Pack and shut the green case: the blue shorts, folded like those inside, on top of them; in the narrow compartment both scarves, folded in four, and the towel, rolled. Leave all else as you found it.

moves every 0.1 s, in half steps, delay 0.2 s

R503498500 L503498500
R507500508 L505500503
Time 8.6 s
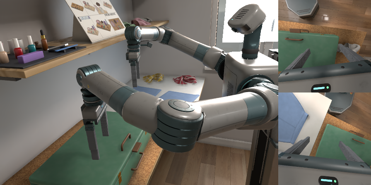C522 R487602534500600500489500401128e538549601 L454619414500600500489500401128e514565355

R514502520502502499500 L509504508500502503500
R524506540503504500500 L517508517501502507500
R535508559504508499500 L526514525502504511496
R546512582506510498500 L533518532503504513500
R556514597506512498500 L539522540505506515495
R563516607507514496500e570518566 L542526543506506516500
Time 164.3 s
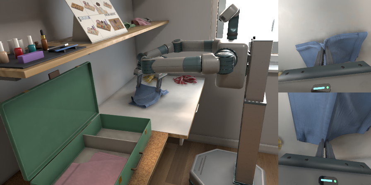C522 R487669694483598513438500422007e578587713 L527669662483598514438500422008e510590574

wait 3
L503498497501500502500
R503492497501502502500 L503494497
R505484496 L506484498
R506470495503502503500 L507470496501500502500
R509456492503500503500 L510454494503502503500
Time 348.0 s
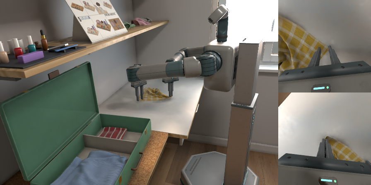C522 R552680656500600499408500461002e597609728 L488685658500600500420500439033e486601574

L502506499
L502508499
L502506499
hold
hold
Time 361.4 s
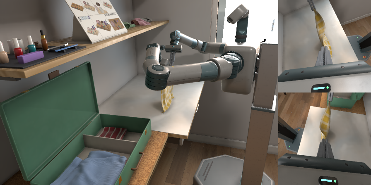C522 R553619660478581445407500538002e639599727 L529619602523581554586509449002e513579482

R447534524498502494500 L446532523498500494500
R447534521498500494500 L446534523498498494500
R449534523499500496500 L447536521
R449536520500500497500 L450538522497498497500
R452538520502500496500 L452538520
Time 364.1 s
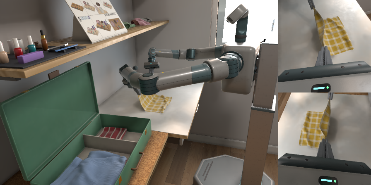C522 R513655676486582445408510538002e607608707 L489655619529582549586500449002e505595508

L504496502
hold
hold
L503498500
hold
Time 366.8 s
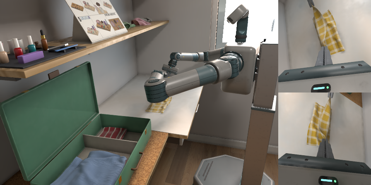C522 R539661666455581462412468535002e645619725 L516662608493581558579540453002e512597485

R541538483507500518500 L542538485507500518500e517558486
R538540483507500518500 L538540486507500518500e521572485
R534542487507500520500 L534542487508500519500e527580485
R525544489507500520500 L525544489508498519500e530584482
R520546493507500520500 L519544492508498519500e534584484
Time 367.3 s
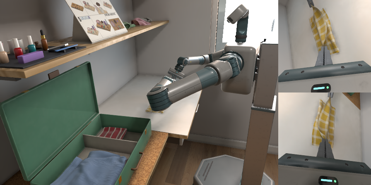C522 R547669662446577466417456533002e656624725 L524669605484577561573551455002e515606481

R513546494507500518500 L513544494507500518500e537582484
R510542497506500516500 L509542495506500516500e537576484
R506536498506500513500 L505536496506500513500e534564487
R504528499 L502528496505500512500e528548489
R503516500502500506500 L500516497e518530493
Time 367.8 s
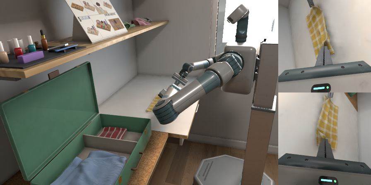C522 R550678661437571469423444531002e666631724 L527678603475572565566562458002e522622478

hold
L500502500
R502500499
hold
hold
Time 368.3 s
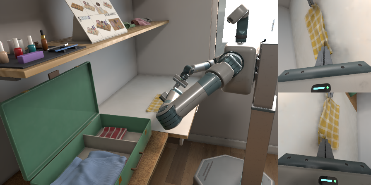C522 R550681661434569470425441530002e668634723 L527681603472570566564565459002e525628476

hold
hold
R500498500
L502500499
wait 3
R502498499500500500510 L502498499500500500510
R502498499500500500507 L502498499500500500507
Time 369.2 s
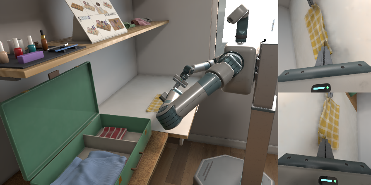C522 R550681661434569470425441530002e668634723 L527681603472570566564565459002e525628476

hold
hold
R502498499500500500508 L502498499500500500508
hold
hold
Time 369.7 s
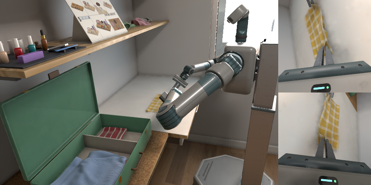C522 R550681661434569470425442530010e668634723 L527681603472570566564565459009e525628476

hold
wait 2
R512490505502500499504 L505490488499498498503e506502492
R523480512502502496510 L509480474497496497510e513502481
R539468521502504490500 L513466457492494494500e516500473
R546458526504504486503 L517458449489496493500e516496473
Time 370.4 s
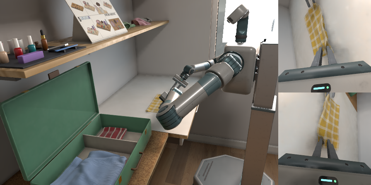C522 R550681662435570470424442530026e668634723 L527680602472570566564565459026e525628476

R538454526507500484500 L513452457482504497500e498484491
R521454524510494481500 L508454472477512501505
R504458520513490478500 L502458487474520507500
R492462518513488478505 L498462494471524509500
R483466517514488480500 L496466495471526509500
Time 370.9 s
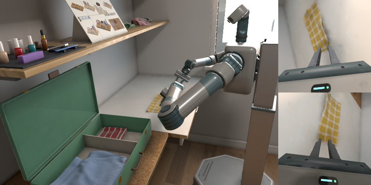C522 R557673666442577474419448528028e670626726 L529673595474577559565559452031e527626472

R479468515514488480500 L495466497471526509505
R475470514514488480500 L495468497471526509500
R472470513516488479505 L495472497469526510500
R468472512514488480500 L496476498469528510500
R468474512514488480500 L496478498469528510504
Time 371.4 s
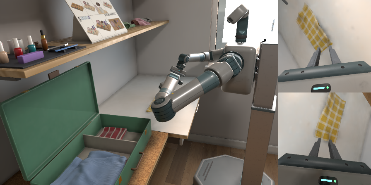C522 R553667670455587477411458516039e657619728 L528666594479586547551551431036e519620481

R469478510514486480500 L496478498472528511500
R471480509514484480503 L499480498472528511500
R470482505514478485500 L501480502475530511500
R470482502514472488500 L502482506477532510504
R470482499512466490500 L505482512481532508500e480472551
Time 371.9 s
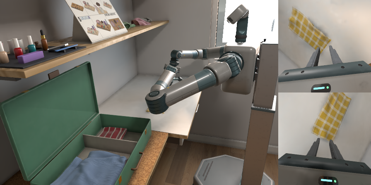C522 R546662672470594482405470504041e641612726 L527662594480592533533538414040e513614492

R470482496511462491504 L507482515481534508500
R471482493512462492500 L508484519481534508500
R471484491512462492500 L510484523481536508503
R468484488512462492500 L512484529481534508500
R469486485512462492503 L513484534482534510500
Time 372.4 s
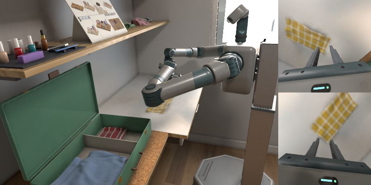C522 R540659672480597484405477479045e629607722 L528659596481595524510527404047e509609502

R467486483510462494500 L516486537482534510500
R467486480509464492500 L515488539482536510503
R466488479511464491500 L517490541481536508500
R466488479512464492503 L518490543482534507500
R468492478510464494500 L518492543482532507500
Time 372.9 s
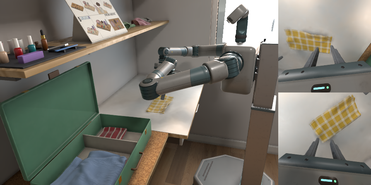C522 R533657669489599487413485454048e617603716 L530657603480596517485514402050e506606516

R472492479509468495500 L518492540485528507500
R477496483507474496500 L516494534487524506500e498478559
R483496486507482496500 L514496525491518505503e499474545
L507498515e498478523
R495496494502494499500
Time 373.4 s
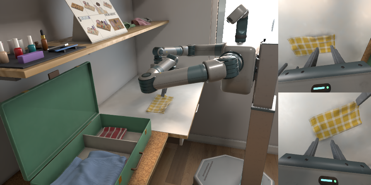C522 R527656665496600492425492435051e606599709 L533656611478597510466502406050e505602531

R500498497500498500500
hold
hold
hold
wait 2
R497498487500496500500 L508498509
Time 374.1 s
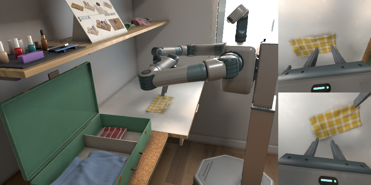C522 R526656664497600493427493432051e604598706 L533656613478597510462501407053e505599534

R491500474503492500500 L513500518500500503500
R482502455503484500500 L521502534501500504500
R475508440504478499500 L528508545502500506500e508488562
R470516428504472499500 L533516554504500507500e509480569
R466524421504468499500 L537524558503500510500e513490576
R468532422506466500500 L534534555505498512500e518506577
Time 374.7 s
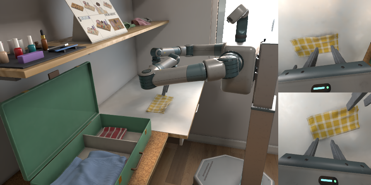C522 R524657659498600494432494427051e600598703 L535657617476597510463500407053e505599540

R471540430506466500500 L531542552505498512500
R477548443506464500500 L525548542503498510500
R484552456506466500500 L520552533505498509500
R489560472506470500500 L513558521504500507500
R496566483503476500500 L508564512504500507500
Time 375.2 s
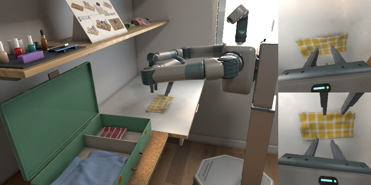C522 R517663644500600498450498414051e590600691 L541664628469594512464500407053e509600555

R499572493 L504568505
R502576499 L504568502
R502568499 L503560500
R503556500501498502500 L503550500
R502534499 L502530499
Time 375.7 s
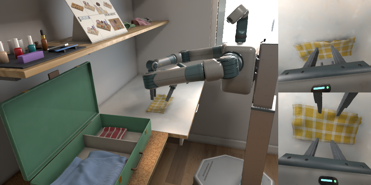C522 R516677641500600500463500407051e588606686 L543676630465593513464500407053e511609558

hold
hold
L503500500500500500497
hold
hold
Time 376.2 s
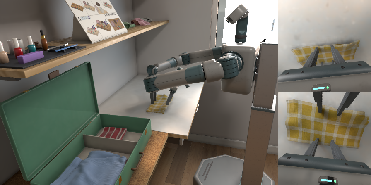C522 R516684641500600500464500407051e588610686 L543683630465593513464500407053e512613557

hold
L502498499
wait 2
R503500500 L502500499500500500503
R503502500 L500502500
R503504500 L500504500
R503506500 L498506501500500500497
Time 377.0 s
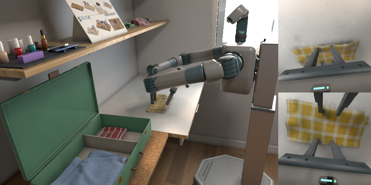C522 R516684641500600500464500407051e588610686 L543683630465593513464500407053e512614557

R500506500 L498506501
R502508499 L498506501
R502508499 L500506500
R503508500 L500506500
L497508500
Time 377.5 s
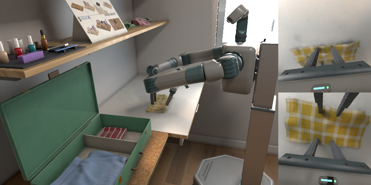C522 R516686641500600500464500407051e588611685 L542684631465593513464500407050e512614557

R502506499 L497506500500500500503
hold
L500506500
L502506499500500500497
hold
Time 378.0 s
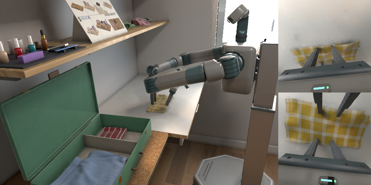C522 R516686641499600500464500407051e588611685 L542684631465593514464500407053e512614556

R503504500
hold
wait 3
R502504499500500500493 L502504499498500501495
hold
L502506499
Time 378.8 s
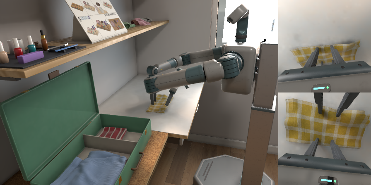C522 R516686641499600500464500407051e588611685 L542684631465593514464500407050e512615556

hold
hold
hold
R503506500
hold
hold
R502504499
hold
hold
hold
R503506500
hold
R503504500
hold
hold
hold
R502506499
hold
hold
R503504500
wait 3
R502506499
hold
hold
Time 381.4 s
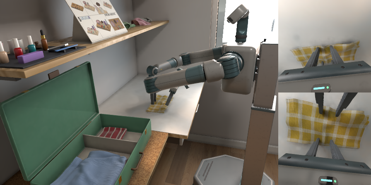C522 R516686641500600500464500407045e588611685 L542684631464592514464500407045e512615557

R503504500
hold
hold
hold
R502506499
hold
hold
R503504500
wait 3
R502506499
hold
hold
R503504500
hold
hold
R502506499
hold
hold
R503504500
R503504500500500500492 L502506499499500498492
hold
hold
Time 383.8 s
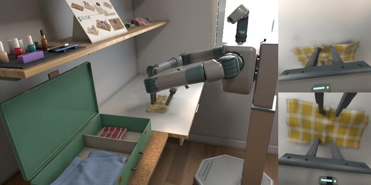C522 R516686641500600500464500407045e588611685 L542684631464592514464500407045e512615557

R503506500
R503506500500500500493 L500506497500498500493
hold
R502504499500500500497 L500506497500500500497
hold
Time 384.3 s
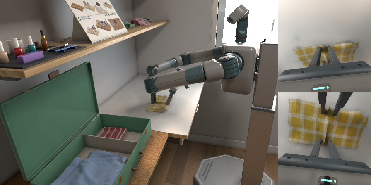C522 R516686641500600500464500407030e588611685 L542684631465593514464500407030e512615557

R502506499500500500495 L500506497497500500495
hold
R503504500500500500497
hold
R504506499
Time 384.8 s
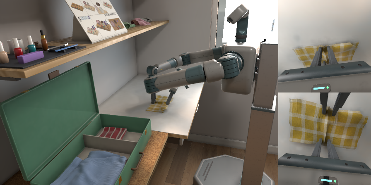C522 R516686641500600500464500407023e588611685 L542684631465593514464500407022e512615557

hold
hold
R503504500
hold
R503506500500500500503
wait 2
R504504499500500500497
hold
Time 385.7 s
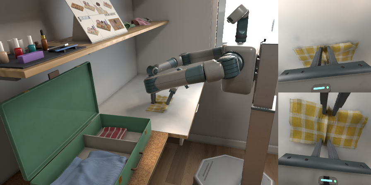C522 R516686641499600500464500407023e588611685 L542684631465593514464500407022e512615557

R503506500
hold
hold
hold
hold
R504504499
hold
hold
R503506500
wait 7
R504504499
hold
hold
R503506500
hold
hold
hold
hold
hold
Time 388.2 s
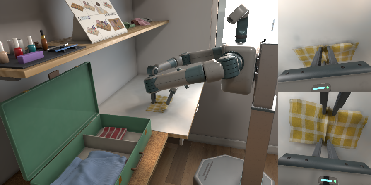C522 R516686641499600500464500407020e588611685 L542684631465593514464500407023e512615557

hold
hold
hold
R503504500
hold
hold
R504506499
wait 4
R503504500500500497495 L500506497500500500493
hold
R502506499 L500508497500500500497
R502506499500500500497 L500506497
hold
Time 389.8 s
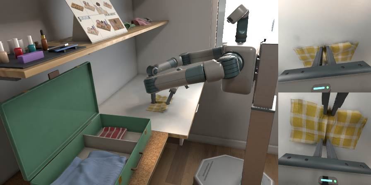C522 R516686641500600500464500407016e588611685 L542684631465593514464500407014e512615556

hold
R503504500500500500496 L502506499497500500495
hold
R503506500500500500497
hold
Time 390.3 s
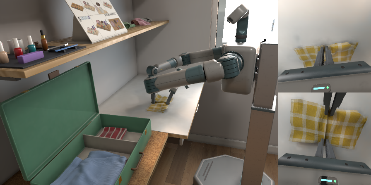C522 R516686641500600500464500407009e588611685 L542684631465593514464500407008e512615556

R503506500500500500497 L502506499500500500497
hold
L502506499500500500497
hold
R503504500
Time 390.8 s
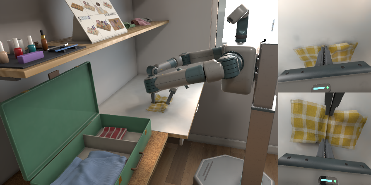C522 R516686641500600500464500407003e588611685 L542684631465593514464500407002e512615557

hold
R503506500
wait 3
R503496500 L502496499
R503482500 L502486499
R503462500 L502466499
R504440499 L504446499500498500500
R506422498 L506428498
R506412498 L506418498e490450506
R506406498502504499500 L505412496499502498500
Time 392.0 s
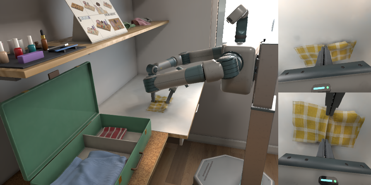C522 R515681641500600500464500407003e588608686 L542681631465593513464500407002e512613557

R506402498502508499500 L505406496499506498500
R507396496502514499500 L504400489499512498500e482408489
R510394497500516500500 L504394483500516500500e480392480
R513394497500520500500 L503394479500520500500e481392472
R515400495500522500500 L503400473500520500500
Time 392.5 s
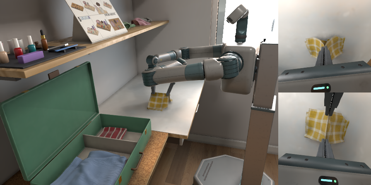C522 R516663641500600500461500408003e587598688 L542664630466593514462500408002e510601558

R516414497500522500500 L503414476500522500500
R516426497498524501500 L500428479498524501500
R516444500497526503500 L500444482497526503500
R517456501497530503500 L500456484495530504500
R517464504495532504500 L500462487495532504500
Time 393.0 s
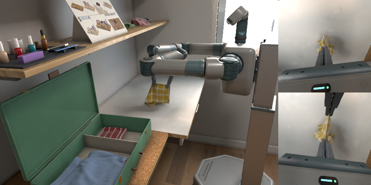C522 R518645640500600500448500415003e587589689 L542645626468593519449500414002e507584551

R518468506495532504500 L498468489497532505500
R518472508495532504500 L495472488497532505500
R519474510497532505500 L495474488497532505500
R520476514497532505500 L494476490497534505500
R520478514497532505500 L495476491495534507500
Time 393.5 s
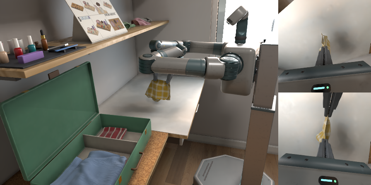C522 R521637641497600498431496427002e590586693 L542638623470592523432496427002e506579545

R521478516495532504500 L493480492495532507500
R521480516495534504500 L493480492494532505500e497484471
R523480515494534505500 L493482495495532504500
R523482515495534507500 L493482495497532505500
R523484515497532505500 L493484495497532505500
